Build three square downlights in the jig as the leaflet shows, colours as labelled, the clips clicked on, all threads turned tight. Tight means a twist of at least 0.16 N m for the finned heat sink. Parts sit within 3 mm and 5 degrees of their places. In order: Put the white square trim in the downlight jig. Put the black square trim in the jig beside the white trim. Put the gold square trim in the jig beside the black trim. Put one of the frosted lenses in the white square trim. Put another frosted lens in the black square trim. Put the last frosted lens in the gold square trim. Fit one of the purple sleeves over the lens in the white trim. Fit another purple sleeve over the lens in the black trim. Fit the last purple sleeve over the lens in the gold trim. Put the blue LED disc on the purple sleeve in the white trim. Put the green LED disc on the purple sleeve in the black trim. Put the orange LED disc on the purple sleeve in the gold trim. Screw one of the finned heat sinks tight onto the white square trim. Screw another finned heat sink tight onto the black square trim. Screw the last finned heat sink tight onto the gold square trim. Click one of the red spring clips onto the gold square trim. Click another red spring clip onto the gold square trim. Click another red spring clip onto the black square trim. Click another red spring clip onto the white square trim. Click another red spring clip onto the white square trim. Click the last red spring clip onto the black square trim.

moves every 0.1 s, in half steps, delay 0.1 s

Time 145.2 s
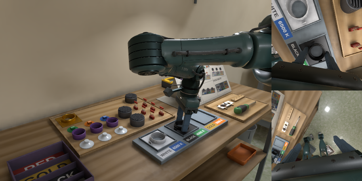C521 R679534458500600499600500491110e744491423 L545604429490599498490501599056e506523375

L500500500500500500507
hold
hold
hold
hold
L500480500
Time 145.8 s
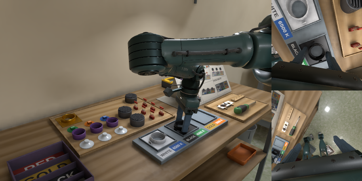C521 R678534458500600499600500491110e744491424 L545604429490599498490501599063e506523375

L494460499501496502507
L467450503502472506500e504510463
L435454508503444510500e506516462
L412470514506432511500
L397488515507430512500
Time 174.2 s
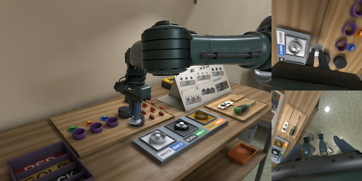C521 R679534458500600500600500491110e744491423 L505590423499600500436500577015e512516350

L595500540500500497500
L595500540
L595500540
L597502538e482514565
L597500538e485518571
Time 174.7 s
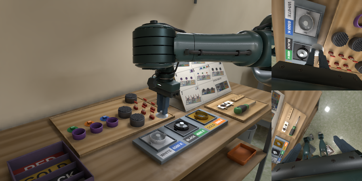C521 R679534458500600500600500491110e744491424 L531590433500600499436500577015e508518365

L595500540
L595500540
L597500538
L597502538
L588510537
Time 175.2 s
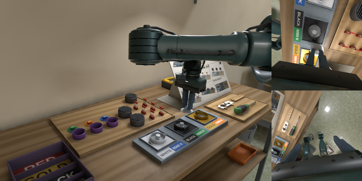C521 R678534458500600500600500491110e744491424 L558591444499600500436500577015e507521391

L577518533
L553526522
L529528510
L510518503
hold
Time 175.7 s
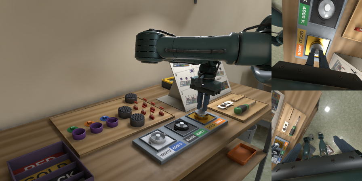C521 R678534458500600500600500491110e744491424 L570596449500600500436500577015e511525407

hold
L501504502
L501510502502500499500
L500518500
L499522498
L500518500
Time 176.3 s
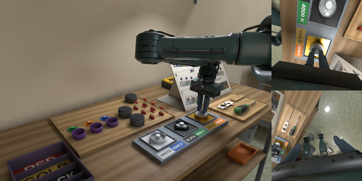C521 R679534458500600499600500491110e744491423 L570599449500600500436500577015e511526407

L500512500
hold
hold
hold
L500500500500500500510
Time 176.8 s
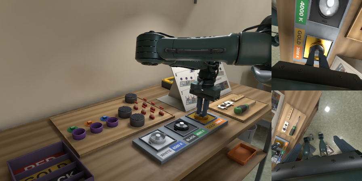C521 R679534458500600499600500491110e744491423 L570601449500600500436500577015e511526407

L500500500500500500506
hold
hold
hold
hold
L497480500
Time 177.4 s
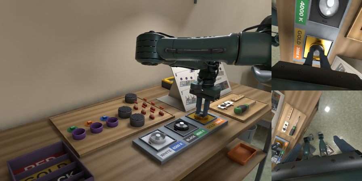C521 R679534458500600499600500491110e744491423 L570601449500600500436500577021e511526407

L490460500500500500539
L458458495
L424466491
L402482486
L395494486
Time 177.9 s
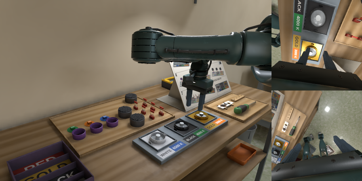C521 R678534458500600499600500491110e744491423 L556593448501600501436500577054e507522392

L393500488
L393500488e495492430
L392500486500500503500e500498439
L392500486e502498448
L392500486
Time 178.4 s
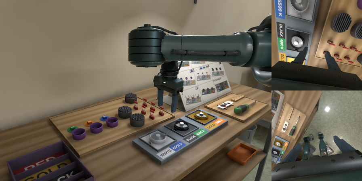C521 R678534458500600500600500491110e744491423 L526592444500600500436500577060e506519374

L392502486
L392500486
L392500486
L392502486e501502492
L393504488e498510504
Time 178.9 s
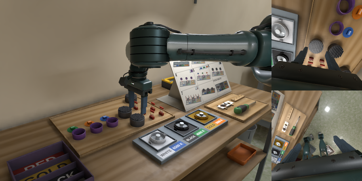C521 R679534458500600499600500491110e744491423 L497593440501600500436500577060e507518368

L402510489
L413516490
L443526492
L473530495
L492520499
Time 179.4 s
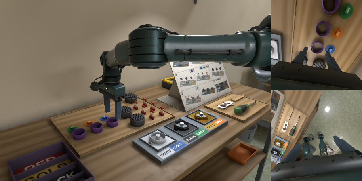C521 R678534458500600500600500491110e744491423 L478598437501600500436500577060e506519372

hold
L502500499498500501500
hold
hold
hold
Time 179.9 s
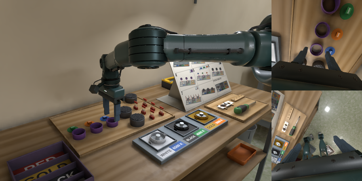C521 R679534458500600499600500491110e744491424 L478599437500600500436500577060e506519372

L501510502
L503518500500500500495
L503522500
L501520502
L500512500
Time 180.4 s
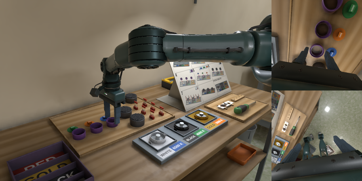C521 R678534458500600499600500491110e744491424 L479603437500600500436500577055e506519374

hold
hold
L500500500500500500489
hold
hold
hold
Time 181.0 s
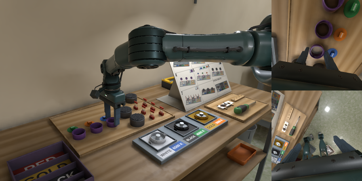C521 R678534458500600499600500491110e744491424 L478603437500600500436500577047e506519374

hold
L500500500500500500495
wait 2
L500480500
L502458499
L518442488e505498461
L539438475
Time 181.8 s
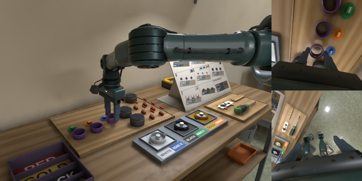C521 R678534458500600499600500491110e744491424 L480596436500600500436500577047e507519370

L559456458
L576480445
L585494440e523490426
L588500440e525492432
L588502440500500497500e529490431
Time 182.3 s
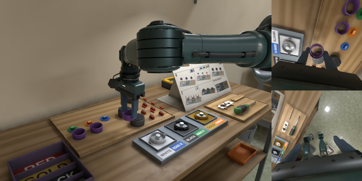C521 R679534458500600499600500491110e744491424 L497589424499600500436500577047e511516354

L585504440e532486437
L581512444e529488446
L571518451e525492460
L546526468
L525528483
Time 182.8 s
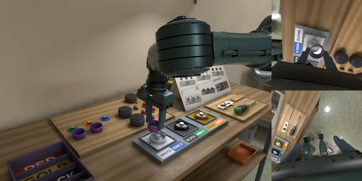C521 R679534458500600499600500491110e744491423 L519593409500600500436500577047e519513338

L508518494
L502506499
L500500500
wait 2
L500506500
L499512498
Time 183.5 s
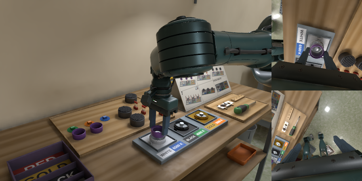C521 R678534458500600500600500491110e744491423 L520596408500600500436500577047e519513339

L499516498
L500518500
L500516500
L500510500
L500504500
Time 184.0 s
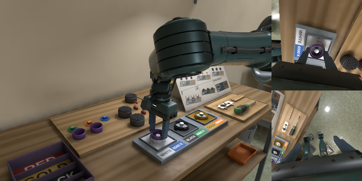C521 R678534458500600499600500491110e744491423 L520600408500600500436500577047e518514340

hold
hold
L500500500500500500510
L500500500500500500507
hold
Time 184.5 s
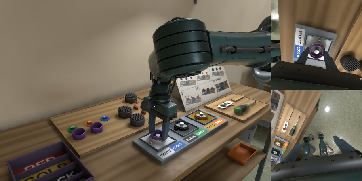C521 R679534458500600499600500491110e744491423 L520600408500600500436500577053e518514340

hold
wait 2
L498480501
L490462503500500500506e508500488
L459460512e502502496
L423472525e490504513
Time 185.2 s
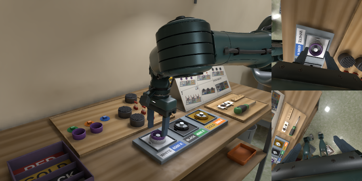C521 R679534458500600500600500491110e744491423 L516594409500600500436500577060e519513339

L404486533e479508535
L399496537e475512543
L396498536e474512548
L395500535500500503500e476514550
L395502535e475516558
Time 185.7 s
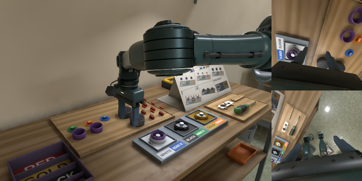C521 R679534458500600499600500491110e744491423 L489592419501600500436500577060e512516350

L396504534
L404512533
L416522529
L442530518
L469532509
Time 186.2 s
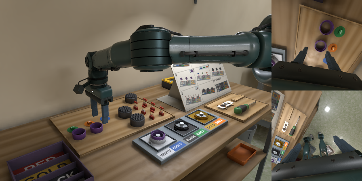C521 R678534458500600499600500491110e744491423 L466596426501600500436501577060e507519368

L488520504
hold
hold
hold
hold
L500510497
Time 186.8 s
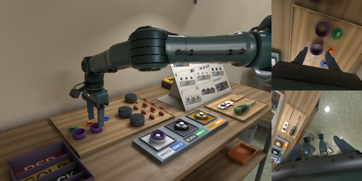C521 R679534458500600500600500491110e744491423 L464599427500600500436500577060e507520370

L500520497500500500495
L502524499
L500520500
L500512500
hold
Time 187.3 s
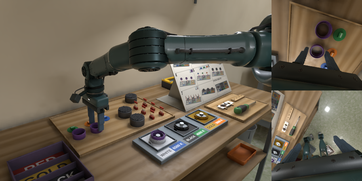C521 R678534458500600499600500491110e744491423 L464603427500600500436500577055e507520371

hold
L500500500500500500488
hold
hold
hold
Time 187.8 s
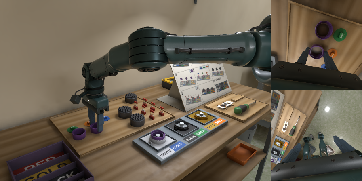C521 R678534458500600499600500491110e744491423 L465604427500600500436500577047e507520371

hold
L500500500500500500495
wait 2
L500480500
L503460500e502500480
L520444499e505500471
L540440502
L567456503
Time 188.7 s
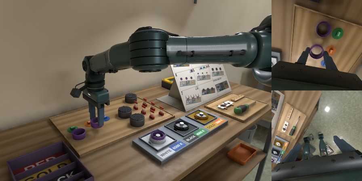C521 R678534458500600499600500491110e744491424 L467594427500600500436500577047e508519365

L588478502
L598492501e510492464
L601498502e510498467
L602500503500500497500e507500479
L602502503e504498486
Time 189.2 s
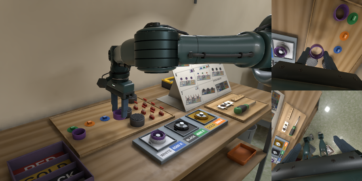C521 R678534458500600499600500491110e744491424 L492590427499600500436499577047e510517356

L599502503
L599500503
L599500503
L601500502e496504511
L600502500e494508518
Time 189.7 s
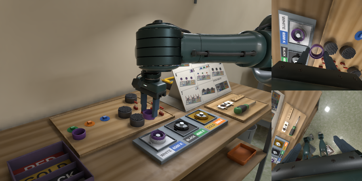C521 R679534458500600499600500491110e744491424 L519590428499600500436500577047e510516356

L598504501e490504526
L592510504500500497500e489504541
L581518502e489506544
L554524501
L526526500
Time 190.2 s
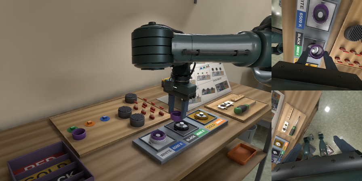C521 R679534458500600499600500491110e744491423 L543593429500600500436500577047e507518366

L510518500
hold
hold
hold
L500504503
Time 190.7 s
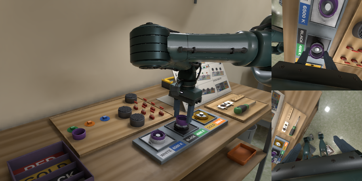C521 R678534458500600500600500491110e744491423 L545596429500600500436500577047e507518368

L500510503500500503500
L498516501
L500518500
L500516500
L500510500
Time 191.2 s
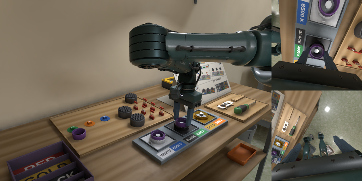C521 R678534458500600499600500491110e744491423 L545600429499600500436499577047e507518371

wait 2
L500500500
hold
L500500500500500500510
L500500500500500500507
hold
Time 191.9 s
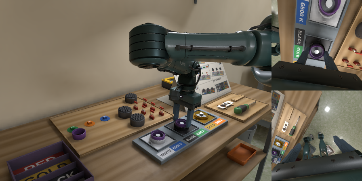C521 R679534458500600499600500491110e744491423 L545600429499600500436499577056e507518371

hold
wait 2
L497480500
L489460499500500500506
L457460494
L420472489e515496435
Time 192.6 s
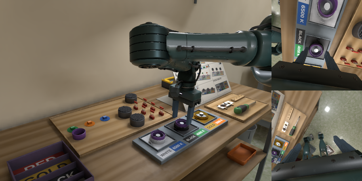C521 R679534458500600499600500491110e744491423 L543595429499600500436499577060e508517365

L398484487e517494438
L392494486e516494452
L390500487e512496467
L390502487e509502475
L391500484
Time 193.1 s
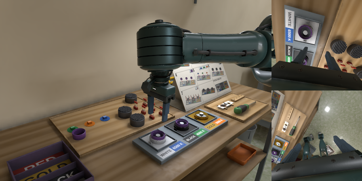C521 R679534458500600499600500491110e744491423 L518592425500600500436500577060e511516354

L391500484
L391502484e500504500
L389500486e496508508
L389500486e492510519
L392500486e488510530
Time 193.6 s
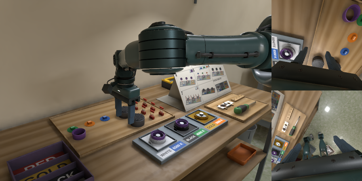C521 R679534458500600499600500491110e744491423 L488592421500600500436500577060e511517353

L392502486
L392502486
L398512487
L410522490
L439530494
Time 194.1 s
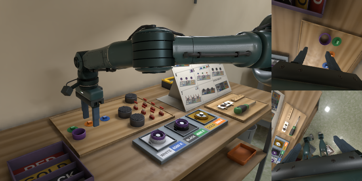C521 R679534458500600500600500491110e744491423 L457594417501600501436500577060e507520367

L469530496498500501500
L489520499
hold
hold
hold
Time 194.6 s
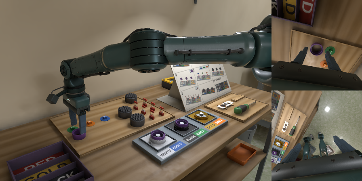C521 R679534458500600500600500491110e744491423 L451599416500600500436500577060e506521372

L500510500
L500520500500500500495
L500522500e499510508
L500520500e501508504
L500512500e501506502
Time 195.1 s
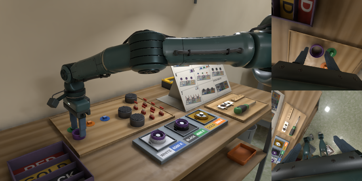C521 R679534458500600499600500491110e744491423 L451603416500600500436500577055e506522373

hold
hold
L500500500500500500488
hold
hold
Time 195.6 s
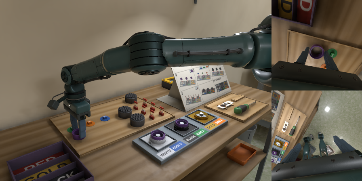C521 R679534458500600500600500491110e744491423 L451603416500600500436500577047e506523373

hold
hold
L500500500500500500495
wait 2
L501480502
L504458502
L525442506
L548436513
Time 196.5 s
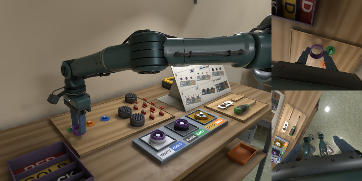C521 R678534458500600499600500491110e744491424 L453596417500600500436500577047e507521369

L575452520
L595476527e511488456
L605494529e510494464
L605500529e507496477
L606502531e505498483
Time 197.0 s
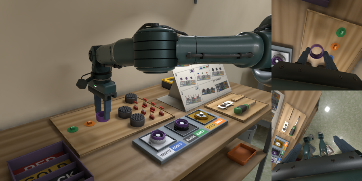C521 R679534458500600499600500491110e744491423 L477589423499600500436500577047e509517358

L606502531
L606502531
L605502529
L605500529502500499500e496504514
L605500529e494508518
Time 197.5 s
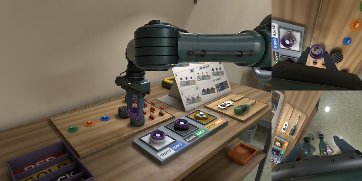C521 R679534458500600499600500491110e744491424 L506589432499600500436500577047e509517359

L605500529
L605500529
L604500528500500497500
L604500528
L605500529
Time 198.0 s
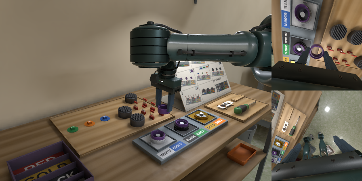C521 R679534458500600500600500491110e744491424 L531589439500600500436500577047e507518368

L604500528
L604500528
L604502528
L595512527
L584520523
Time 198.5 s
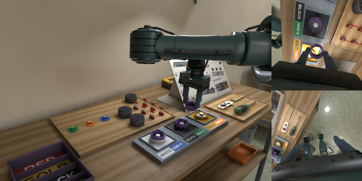C521 R679534458500600500600500491110e744491423 L562590447499600500436499577047e508522397

L555528515499500498500e517508566
L527530509e510502535
L509518505e504504512
hold
hold
